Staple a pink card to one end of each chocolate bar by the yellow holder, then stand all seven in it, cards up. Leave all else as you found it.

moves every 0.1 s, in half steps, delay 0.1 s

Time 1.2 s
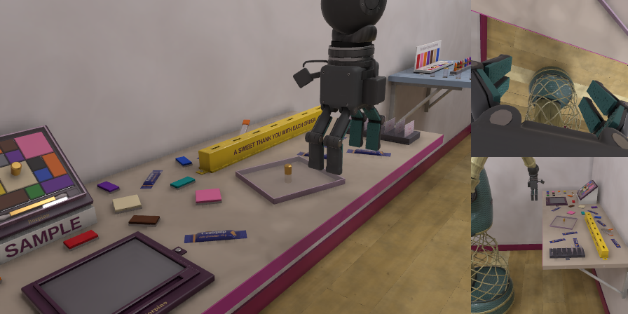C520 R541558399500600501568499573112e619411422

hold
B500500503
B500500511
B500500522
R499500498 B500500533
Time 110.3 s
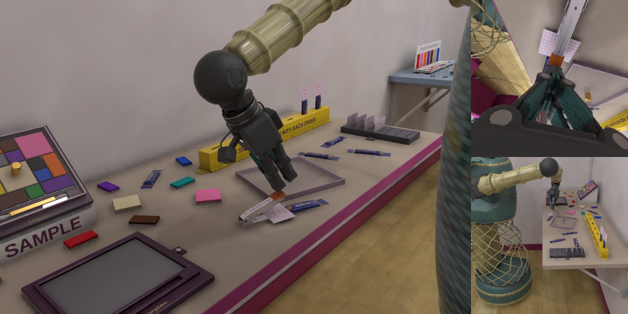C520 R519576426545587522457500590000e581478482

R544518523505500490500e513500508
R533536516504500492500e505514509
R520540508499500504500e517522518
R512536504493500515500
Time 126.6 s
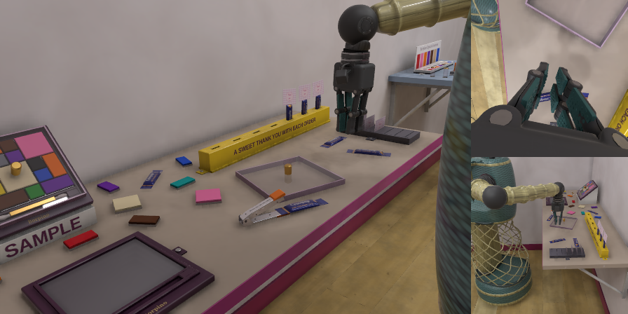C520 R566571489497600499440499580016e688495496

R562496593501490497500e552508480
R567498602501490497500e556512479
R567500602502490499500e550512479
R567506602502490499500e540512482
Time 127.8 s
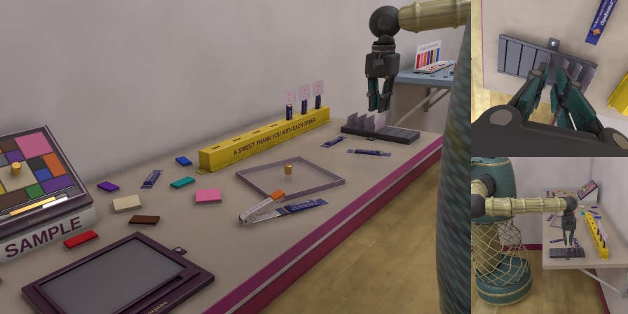C520 R601573541499600500427500568016e709501487

R497500499
R500504500
R505518496503500501500
R510532492506500504500
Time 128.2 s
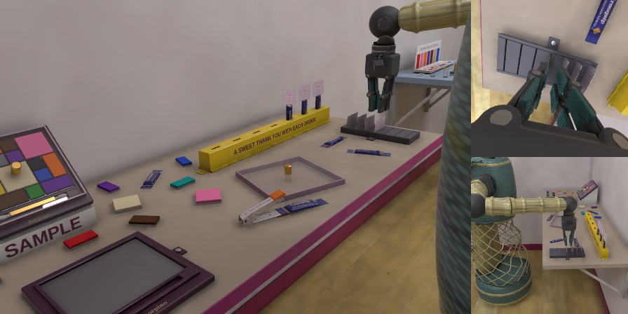C520 R601573542499600501427499568016e709501487

R508536493
R503532497
R497518499
R497506499500500500484
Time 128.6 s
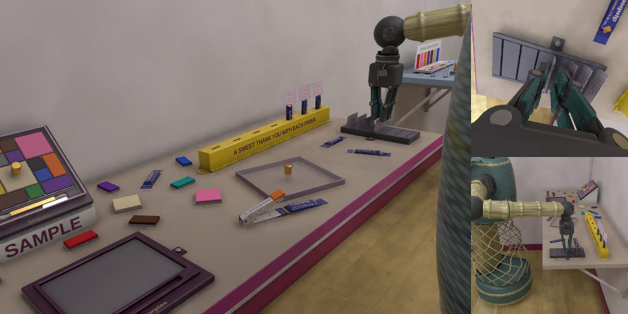C520 R603580541497600503427496568016e712504486

hold
hold
hold
hold
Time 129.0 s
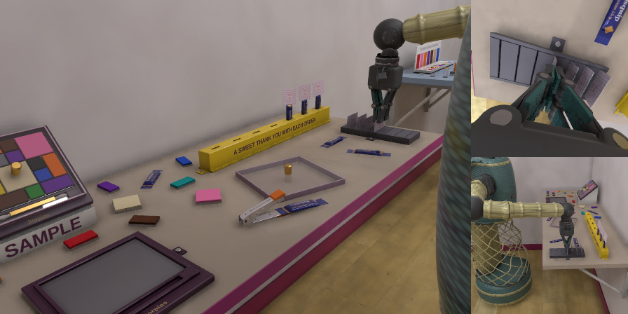C520 R603581541497600503427496568000e712504486

hold
R499496498
R499478498e502502499
R497462492500498500500
R484462472499492498500
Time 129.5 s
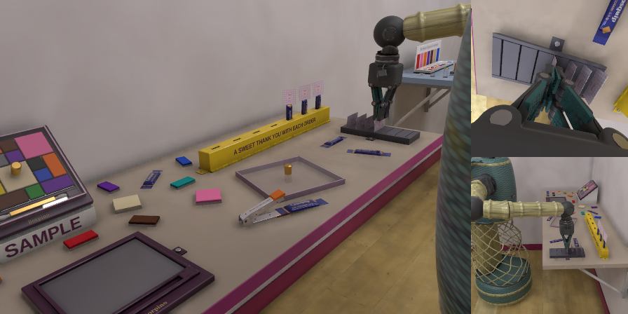C520 R602578540497600503427496568000e712504486

R468470450499484498500
R449474425501476496500
R438474407498472494500e467482515
R431478399498468494500e458482519
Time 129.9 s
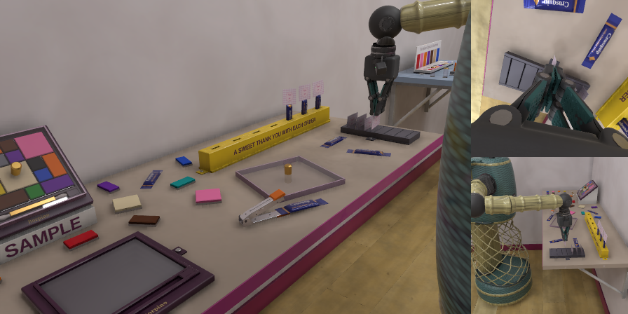C520 R595572528499600503418498557000e710500487

R431484399498468494500e448482522
R433488396498468494500e443480524
R433492396498466494500e437484526
R434496400498468494500e431486526
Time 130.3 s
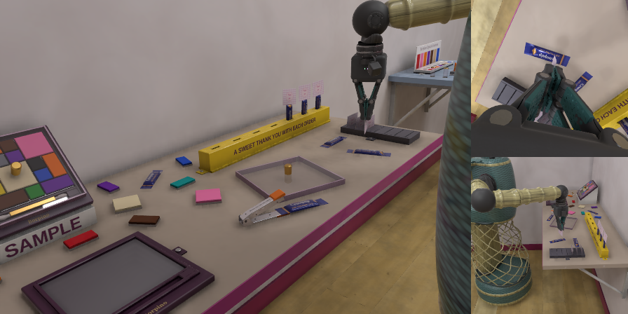C520 R580569506503600503407502536000e700496491

R439500409498470494500e428486525
R453500430497478497500e441488518
R465500448497484497500e454494514
R469500453497486499500e462496511
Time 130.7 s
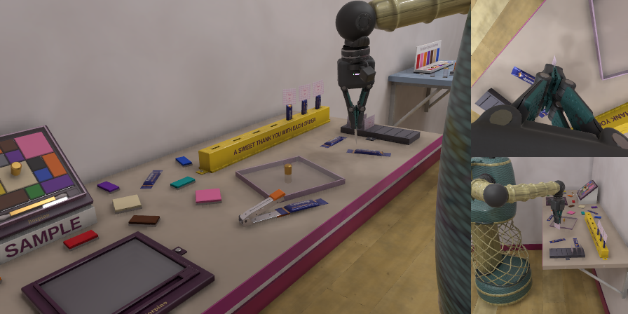C520 R569569488507600503402506517000e686492496

R465502447499484498500e451494512
R451502426499476496500e429490516
R439506409498470494500e405488518
R432510401500468494500e388490517
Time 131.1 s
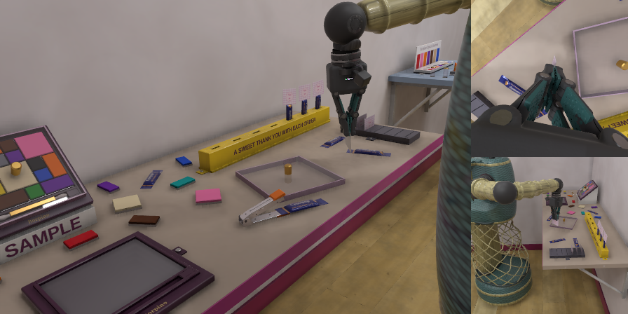C520 R558569472509599503400510499000e668490501

R431512399500468494500e380494514
R433514398498468494500e378498508
R433516396497468497500e375500500
R434520400499468496500e374508497
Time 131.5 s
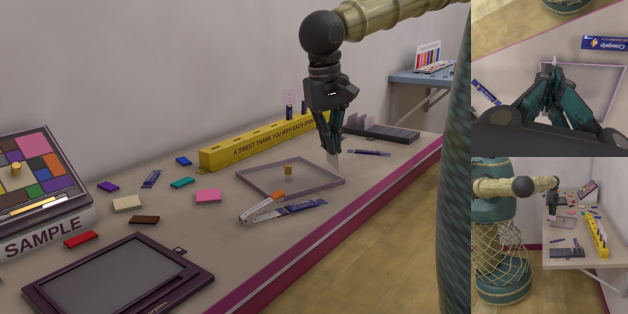C520 R546572452513599505404514478000e648489502

R441522408499472496500e380510490
R454520427499478496500e406510490
R469512452499484498500
R484506478
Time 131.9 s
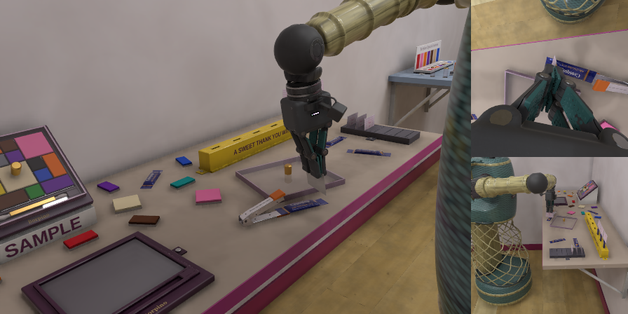C520 R534576435515599508410517460000e622490501

R496502495498498501500
R500500500
hold
hold
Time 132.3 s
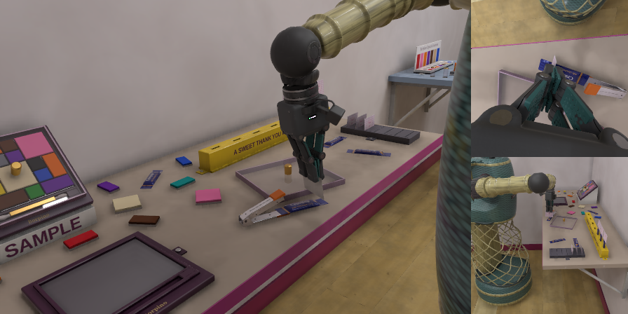C520 R533577433515599507411516457000e618491500

R498506501
R499514503
R498518501
R498516501
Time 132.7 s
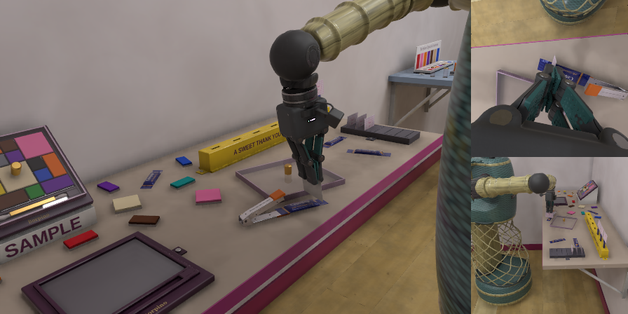C520 R533579433515599507411516457000e618491500

hold
R502502499500500500510
R501500497500500500507
hold
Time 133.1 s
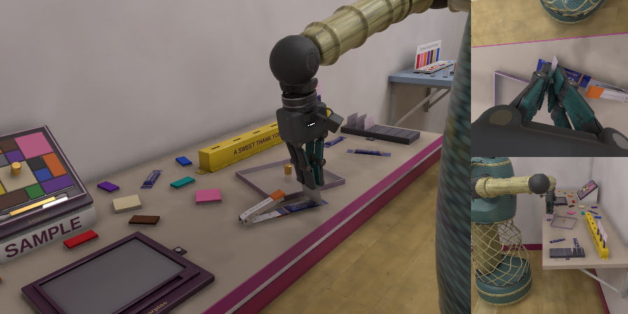C520 R533580433515599507411516458013e618492500

hold
hold
hold
R497500499
R490500495e492510501
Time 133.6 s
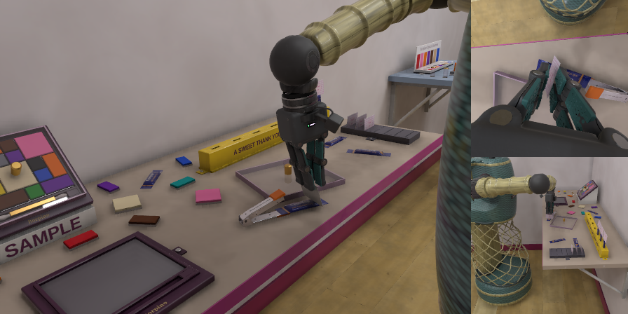C520 R533580433515599507411516458013e617492500

R482502491
R478510491
R478516491
R482520491
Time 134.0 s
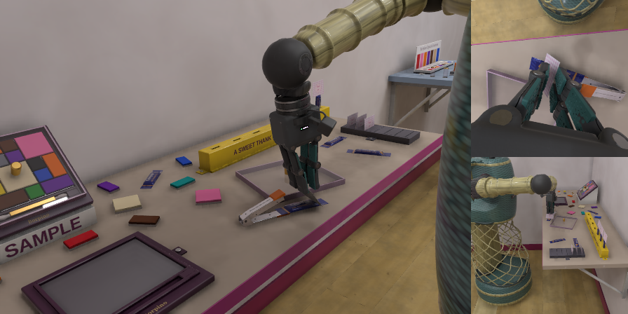C520 R529582431515599507411516457013e614494500

R485516493
R490502495
R497488497e503500501
R510478503501504502500
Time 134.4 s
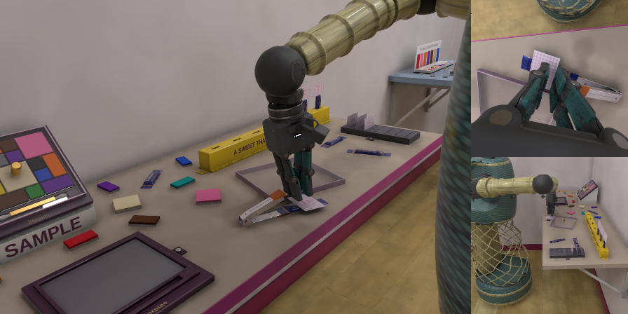C520 R526584430515599507411516457013e609495499

R522478509503510501525
R523486511506524500500
R518496509509538501500e513486502
R515502507513548500500e504490501
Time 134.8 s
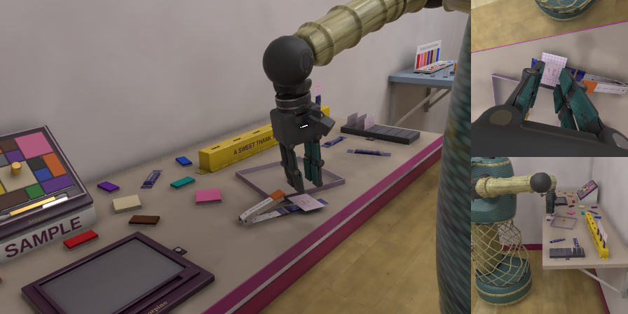C520 R530580432515599509406517470037e613492499

R518504509515552499500e502488499
R518504509515554501500e498482494
R517504507515556501500e501482497
R517506507513556502500e498484494
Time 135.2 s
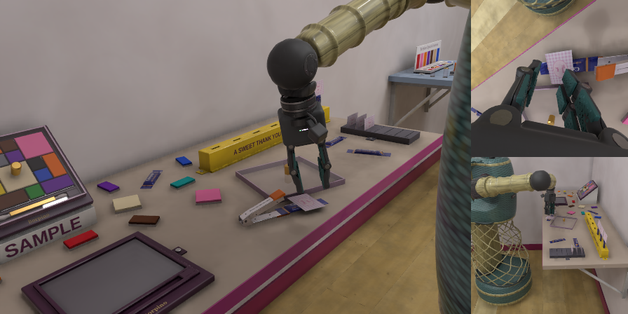C520 R534581434519597513403517516038e614488498

R518508509513554502500e498486494
R518508509515554501500e499488496
R518508509515556501500e499490496
R517508507515556501500e499490498
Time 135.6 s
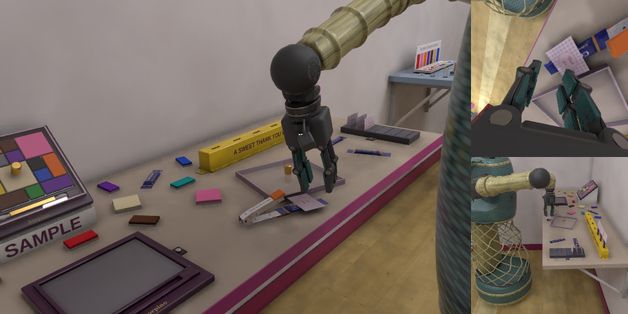C520 R538583436523596515415513551038e614486498

R518510509515554501500e499492498
R517512507515554501500e499492498
R515510507513550502500e502496499
R513508506511540501500e502496499
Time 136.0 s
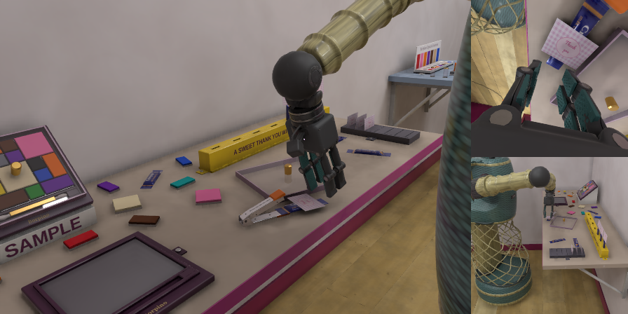C520 R542585438528595515446503584038e614484497

R510506503506528500500e502498499
R504504501503514501500
hold
hold
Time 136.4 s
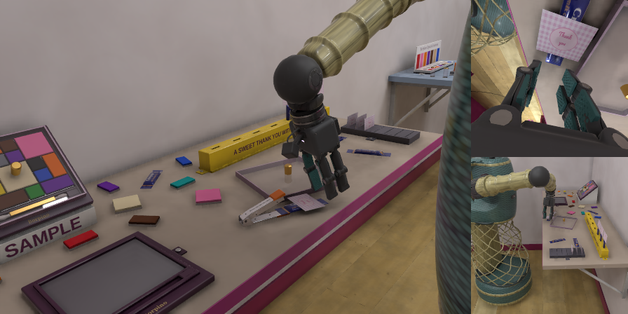C520 R543586438530594514457500590038e615484497

hold
R494512496502498499500
R487522492
R474516486e464512493
R462504481e459512491
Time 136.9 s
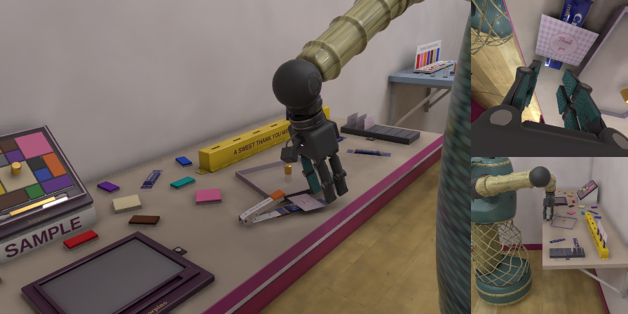C520 R542589437530594515457500590038e612485497

R454498478e454510488
R452498476e453508487
R454500476
R459502480
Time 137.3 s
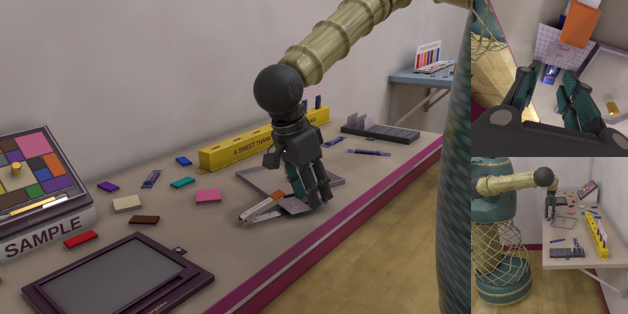C520 R533589433530594515457500590038e602487495

R468500486
R477500489e478506493
hold
R497500499
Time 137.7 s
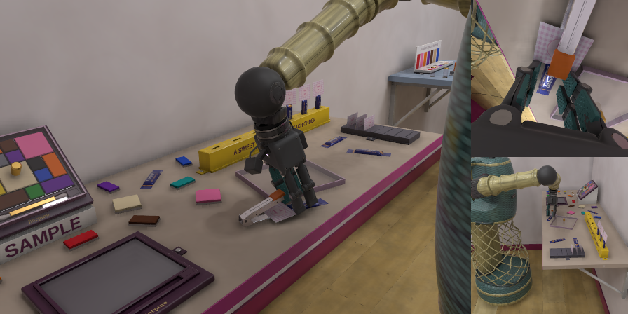C520 R526589430530594515457500590038e595487492

hold
hold
R506486500504500488500
R511470502509502478490
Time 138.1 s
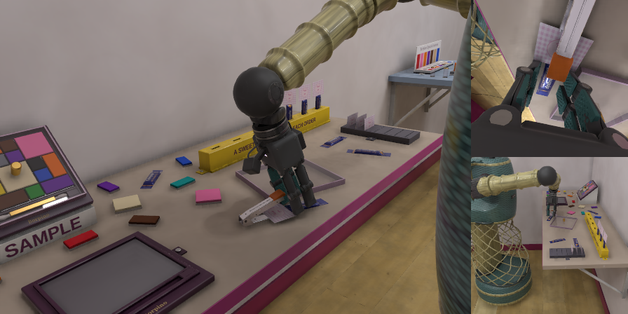C520 R525589429530594515456499590038e594488492

R506450500508502480462e475466477
R496440495506500487500e485468482
R482446491505500490500e476472479
R467462484504500492500e461482473
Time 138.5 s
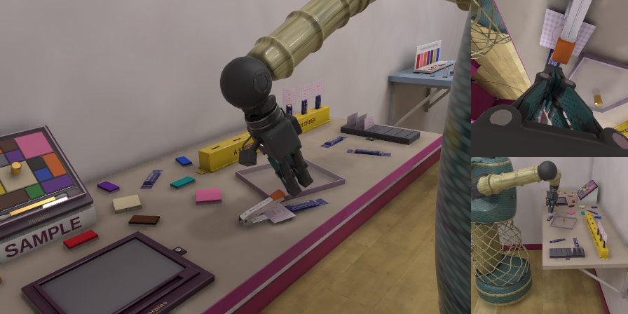C520 R526580429542589520457500590000e590481487

R459490480502500495500e456498475
R464510483e462510481
R485526494e478516493
R505532502e498518505
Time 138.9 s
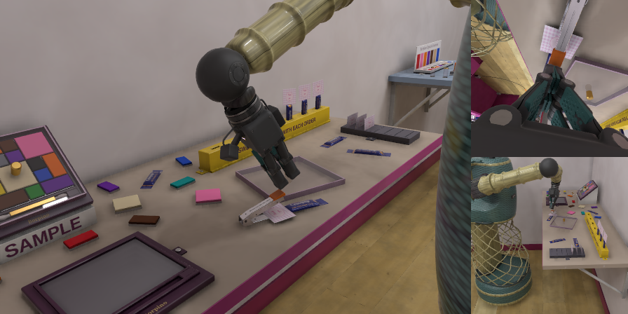C520 R519576426545587521457500590000e581480482

R512534504
R508534504
R501532502
R497530499e492522503
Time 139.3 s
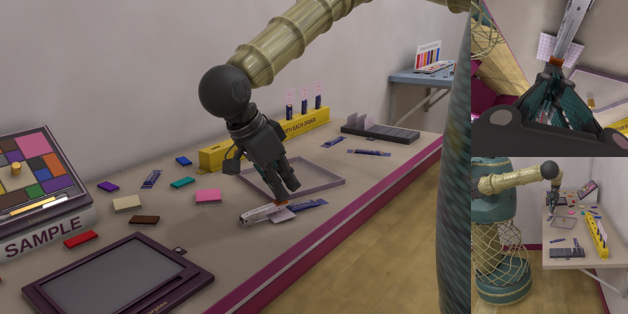C520 R520583427545587521457500590000e580483483

R497528499e492520501
R497520499e496514501
R498508501
R497492499
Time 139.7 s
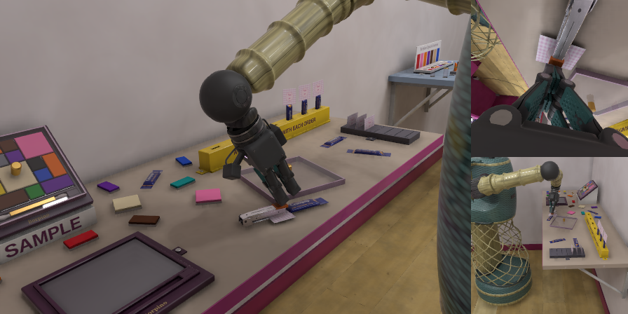C520 R520585426545587522457500590000e580484483

R492476496
R489464493e501484496
R492460496
R503464501499500498532
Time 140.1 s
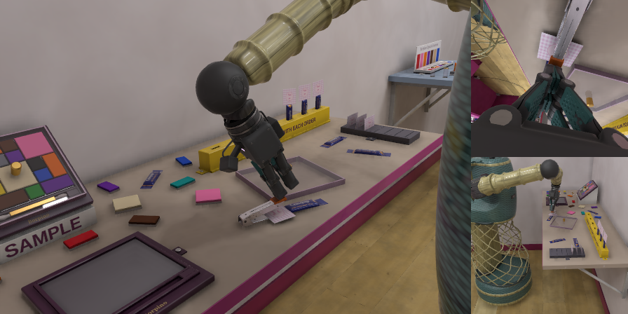C520 R519580426545587521457500590000e580482482

R527478512502500493500
R545496520505500490500e523492511
R543518521505500490500
R533536516504500492500
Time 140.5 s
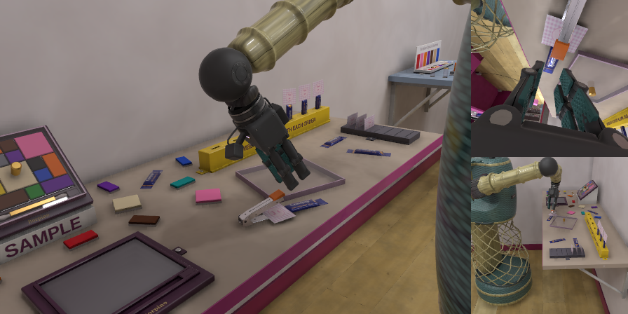C520 R524575428548585523457500590038e584478483

R520540510499500504500
R511536507493498515500e534524526
R506522504494498513500e529520522
R503508501498500505500
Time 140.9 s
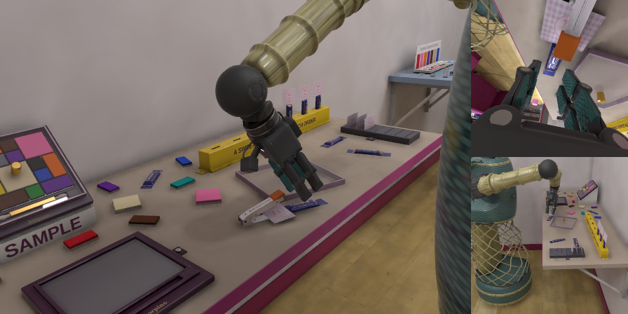C520 R529583431546586522457500590038e588481487

hold
hold
hold
hold
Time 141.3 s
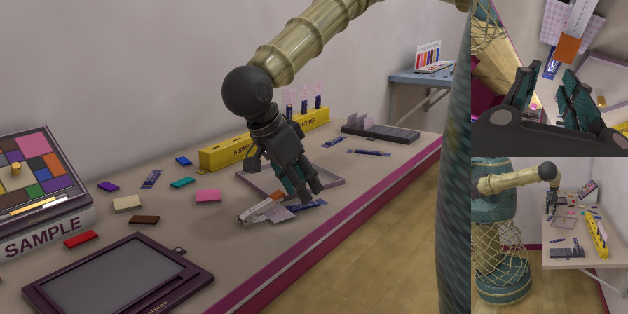C520 R529584431544587521457500590038e589483488

R500500500
R501500502
hold
hold
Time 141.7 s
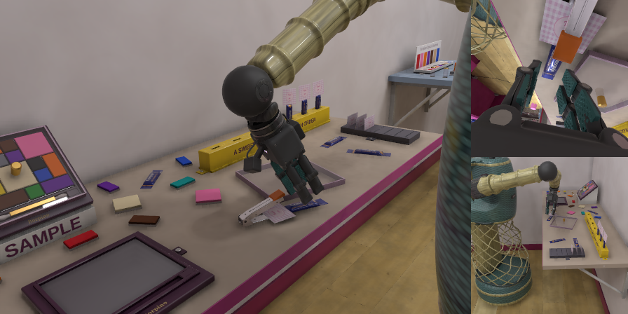C520 R529584431544587521457500590038e589482488

hold
R495510498
R492520494
R489524493
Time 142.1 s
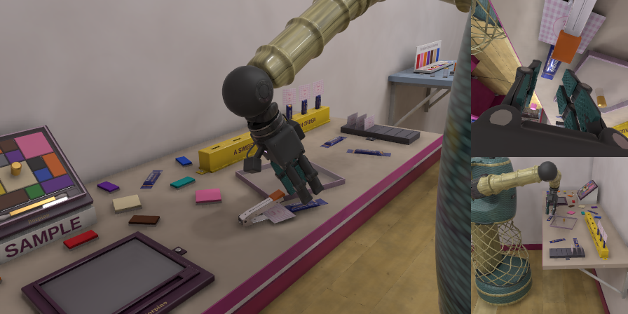C520 R529585431544587521457500590038e589483488

R490522495e484518497
R495514498e492514501
R498506501500500500486
R500500500
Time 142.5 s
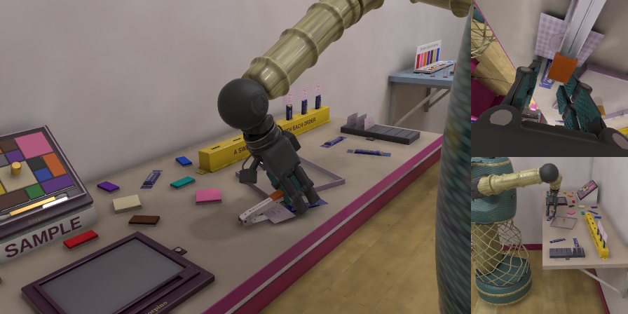C520 R527589430545587521457500590038e586486487

hold
hold
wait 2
R503498501
R515490507
